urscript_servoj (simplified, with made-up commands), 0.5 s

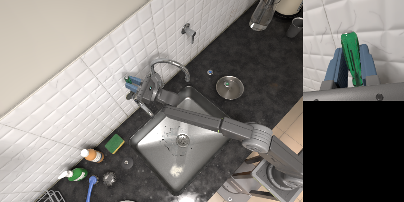R joints -22 42 67 -5 -33 5, 684 239 1247, 87 41 26, 43 -90 -1, 21. Camera 290 356 1914, 37 -17 -91, -67 -73 -14
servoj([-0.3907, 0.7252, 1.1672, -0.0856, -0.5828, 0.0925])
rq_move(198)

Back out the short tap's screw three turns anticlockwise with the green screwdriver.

servoj([-0.2022, 0.8855, 0.9998, -0.9823, -0.9282, 0.9541])
rq_move(255)
